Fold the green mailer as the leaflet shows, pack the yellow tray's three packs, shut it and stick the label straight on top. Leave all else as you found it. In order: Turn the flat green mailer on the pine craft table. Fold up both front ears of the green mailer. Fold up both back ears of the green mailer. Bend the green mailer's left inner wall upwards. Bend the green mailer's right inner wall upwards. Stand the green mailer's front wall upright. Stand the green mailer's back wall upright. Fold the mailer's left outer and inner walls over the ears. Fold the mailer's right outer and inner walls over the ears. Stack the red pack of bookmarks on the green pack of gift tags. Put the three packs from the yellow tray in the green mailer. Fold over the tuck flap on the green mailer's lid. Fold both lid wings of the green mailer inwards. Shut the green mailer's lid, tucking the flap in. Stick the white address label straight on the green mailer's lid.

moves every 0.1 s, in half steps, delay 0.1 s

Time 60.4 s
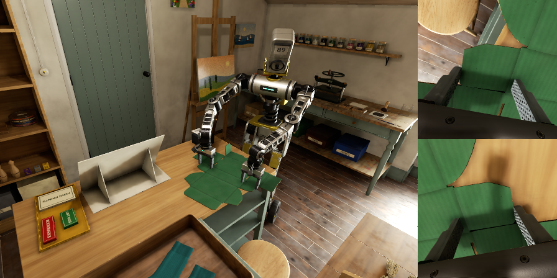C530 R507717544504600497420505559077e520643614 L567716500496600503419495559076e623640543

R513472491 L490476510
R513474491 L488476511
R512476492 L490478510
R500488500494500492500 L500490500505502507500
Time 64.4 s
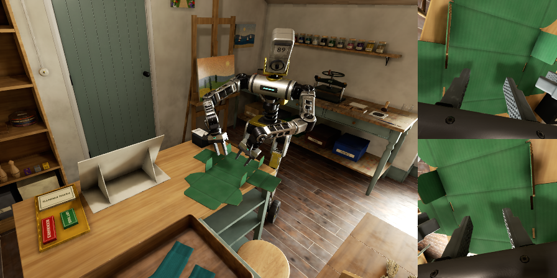C530 R533692540526594480424533555046e510638622 L560692520472594520424466555051e644633532

R562524538523500530500 L600530476489500483500
R565536524522500529504 L598536469489502483507e558492489
R559550515518500526500 L596536466490502482500
R544562511515500521500 L594536464489500483507
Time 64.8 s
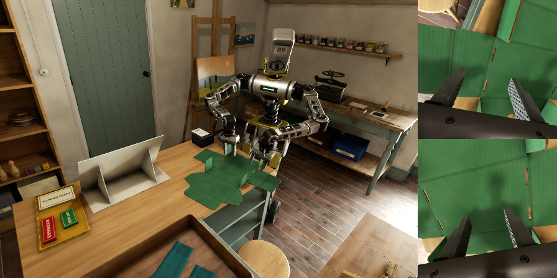C530 R544698546508600494419510559050e514638618 L579698514483598513421479558066e655633530

R524572507510500510500 L593538466489500483500
R509572503505500504500e525524490 L583544470490500485503
R501562502 L560556478493500490500
R502548499 L535564488495500493500
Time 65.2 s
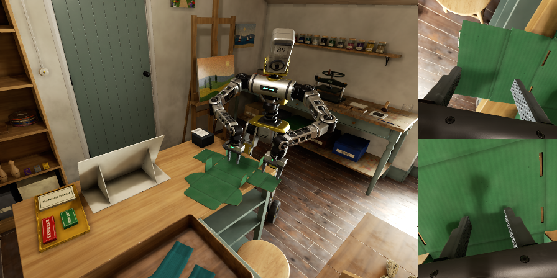C530 R549714547499600500419499559050e522644612 L599708507494600505419492559076e667634530

R500538500 L515558494
R500526500 L502540499
R500522500 L497520499
hold
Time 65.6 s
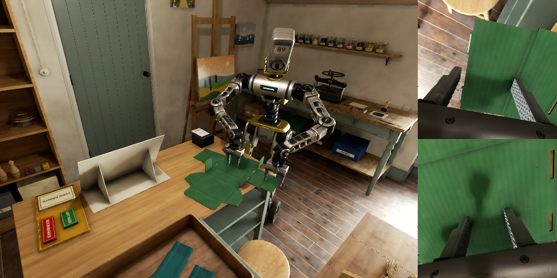C530 R549717547500600500419500559050e524645612 L601717507496600504419494559076e666638531

hold
hold
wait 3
L499502496
hold
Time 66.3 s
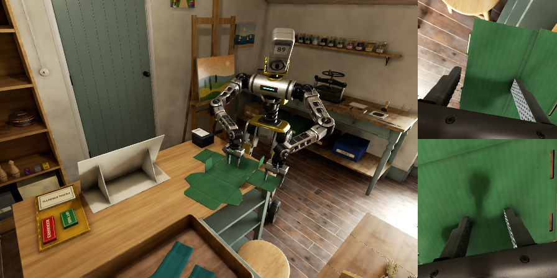C530 R549717547500600500419500559050e524645612 L601717506496600503419494559076e666638531

hold
L485502503
L474502508500502500500
L478500507
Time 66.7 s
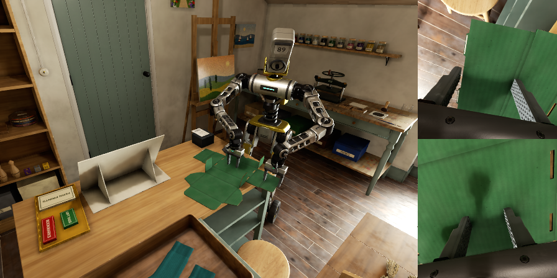C530 R549717547500600500419500559050e524645612 L599718507496600503419495559077e664639531

L483496504
L483488504
L485476506
L483468507
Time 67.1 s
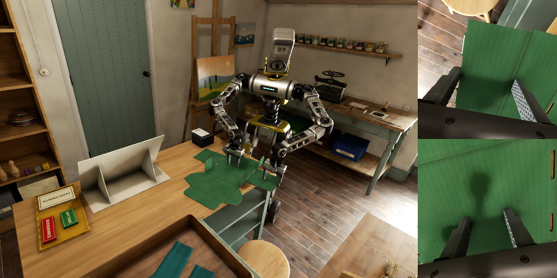C530 R549717547500600500419500559049e524645612 L599715507497600502419496559077e664637531

L482464510e500480493
L477462513
L474462515
L469466519
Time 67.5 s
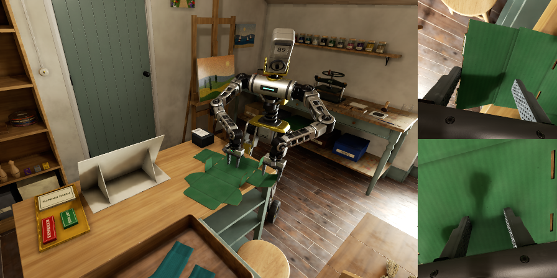C530 R549717547500600500419500559049e523646612 L597707509497600502419496559076e664633530

L471470518
L493486500503502505500
L518504483
L531528474506500505500
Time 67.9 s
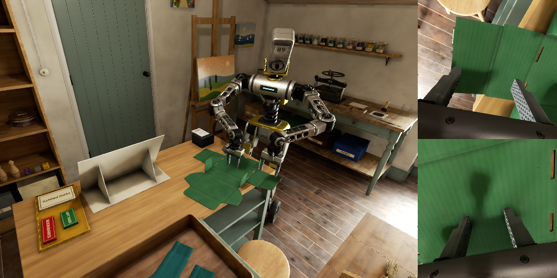C530 R549717547500600500419500559049e524646612 L596703509495600504420494559076e665632530

L529544478507500507480
L529554478506500508500
L531554474505500507468
L526544478
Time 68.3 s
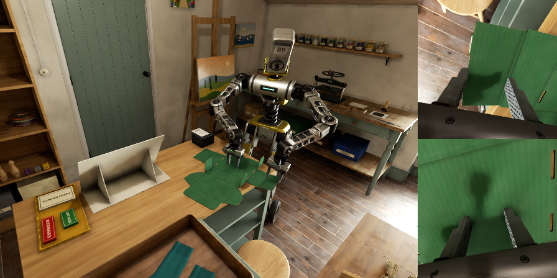C530 R549717547500600500419500559049e523645612 L602713504490599508420487559035e669637531

L514530488501500502500
L499516498
L491504504
L487490506503500505500
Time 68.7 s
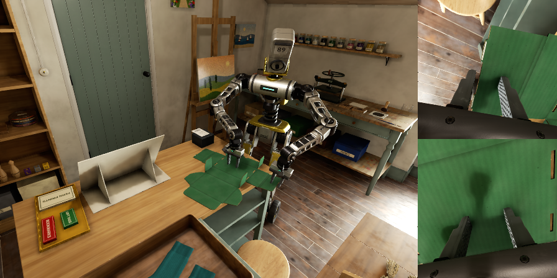C530 R549717547500600500419500559049e524645612 L603717503489599508420486559035e669639532

L491478504507500510500
L492470503512500514500e516486499
L489464505514500517500
L481458511515500519500
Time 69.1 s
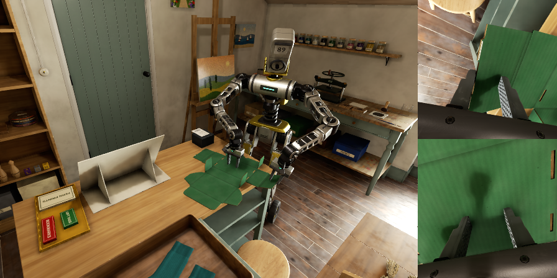C530 R549717547500600500419500559049e524645612 L602711504481597514422476558035e671637532

L471452518515500519500
L458438527512500518500
L446426537510500515500
L434428545507500507500
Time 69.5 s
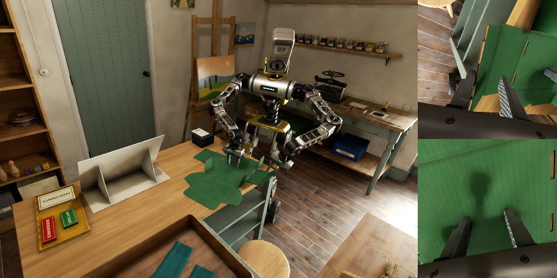C530 R549717547500600500419500559049e524645612 L595699509468592523426461555035e674635531

L426442551504500502500
L419458555e454482490
L421480554
L442508540
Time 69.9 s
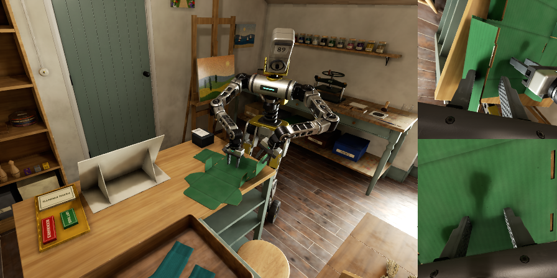C530 R549717547500600500419500559049e524645612 L578687522467591525427458554035e664631529

L469532521
L489550505
L502562496
L507578493
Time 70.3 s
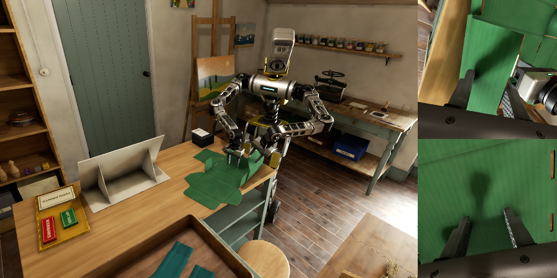C530 R549717547499600500419500559049e524645612 L574691525466591525427458554040e661633530

L507598495
R497506495502500499500 L495508493502500499500
hold
hold
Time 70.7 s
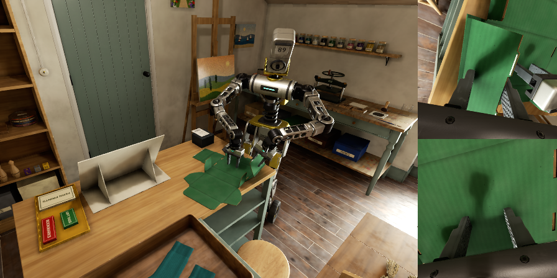C530 R549717546500600500419500559050e523645612 L575692523469593522426462555035e661634530

L499504503
R499506498 L502500496
hold
hold
